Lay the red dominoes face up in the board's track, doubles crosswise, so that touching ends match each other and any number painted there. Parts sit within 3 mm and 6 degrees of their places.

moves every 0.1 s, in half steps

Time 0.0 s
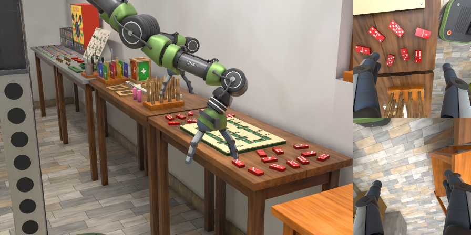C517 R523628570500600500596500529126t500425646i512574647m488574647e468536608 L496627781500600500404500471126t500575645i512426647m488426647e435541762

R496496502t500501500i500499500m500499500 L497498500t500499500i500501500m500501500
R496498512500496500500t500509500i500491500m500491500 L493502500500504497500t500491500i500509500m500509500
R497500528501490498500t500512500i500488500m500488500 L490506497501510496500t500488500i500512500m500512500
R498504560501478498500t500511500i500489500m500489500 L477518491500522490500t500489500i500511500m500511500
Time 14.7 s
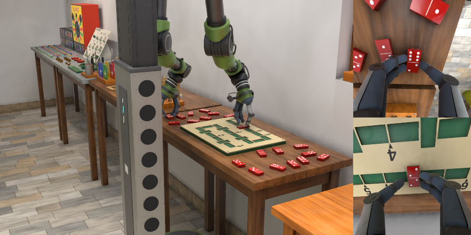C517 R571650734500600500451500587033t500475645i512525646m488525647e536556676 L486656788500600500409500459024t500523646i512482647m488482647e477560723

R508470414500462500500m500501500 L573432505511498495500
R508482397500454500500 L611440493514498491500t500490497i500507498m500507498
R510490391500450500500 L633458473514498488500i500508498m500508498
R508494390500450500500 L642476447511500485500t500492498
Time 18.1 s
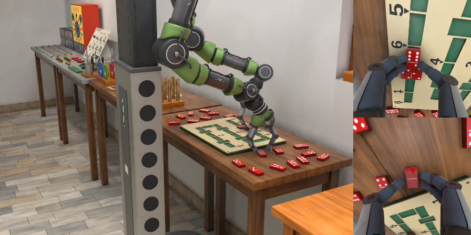C517 R578656661500600500401500487035t500473645i512526646m488526647e492556629 L576653727500600500411500454023t500521645i512481647m488481647e514559743

R499530502 L497516500
L497510500
hold
R497502500
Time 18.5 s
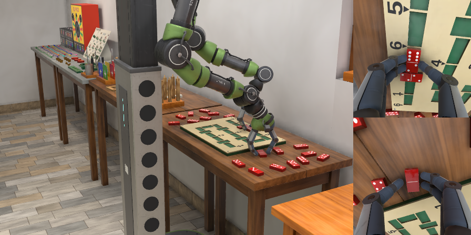C517 R578659661500600500401500487035t500473645i512526646m488526647e494557629 L576655727500600500411500454022t500521645i512481647m488481647e515558743

hold
hold
hold
Rt500504500i500495500m500495500 Lt500496499i500504499m500504499
L498498499t500499500i500500501m500500501
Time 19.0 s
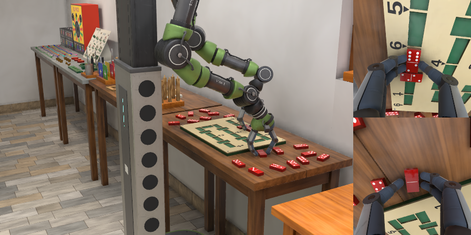C517 R578659661500600500401500487034t500474645i512525646m488525647e494557629 L576655727500600500411500454023t500521645i512481647m488481647e515558743

Rt500504500m500495500 Lt500501500i500498500m500498500
Rt500504500i500495500m500495500 L500496500t500503500i500497500m500497500
Rt500504500i500495500m500495500 L499486502t500504499i500496499m500496499
R498496499t500504500m500495500 L495470506500502497500t500506500i500494500m500494500
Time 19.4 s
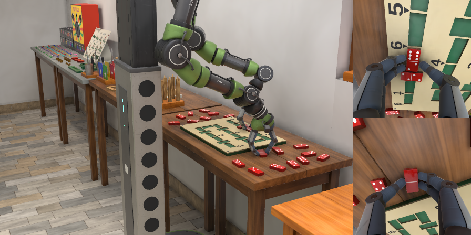C517 R578659661500600500401500487024t500478645i512519647m488519647e494557629 L576654727500600500411500454030t500525645i512478647m488478647e515558743

R498482499t500501499i500499499m500499499 L476456527498506489500t500503500i500495500m500495500
R495466504500502500500t500505498i500497498m500497498 L449450554498510479500
R485446524500512500500t500508497i500495498m500494498 L422456584500516476500
R475438548500522500500i500494498m500494498 L404468606503520475500
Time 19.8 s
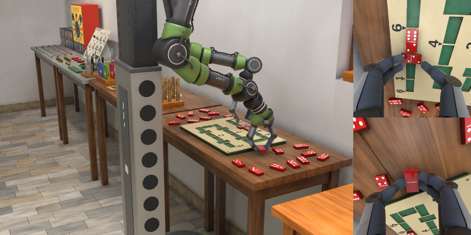C517 R577653663500600500400500491023t500479645i512519646m488519646e492556627 L568646737511599499409510460036t500527645i512474647m488474647e498562746

R467444577500536500500 L399482617507522483500
R461460595500548500500m500494498 L397494618511522491500
R456476616501558498500 L399498620514522498500
R447490632501566498500 L400500622516522502500
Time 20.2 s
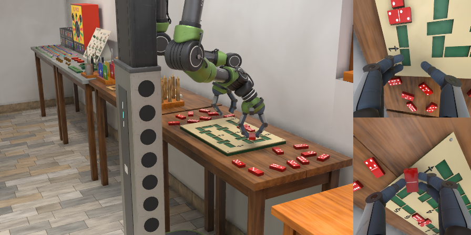C517 R570646679500600500402500518023t500479645i512519646m488519646e504557617 L551645757518598502405517473036t500527645i512474647m488474647e478563745

R441496643501570498500 L398502624515522506500
R437498649500572500500 L396502624516522509500
R434498650499572502500 L394504626511522515500
R432500649500572503500 L394504626506522519500
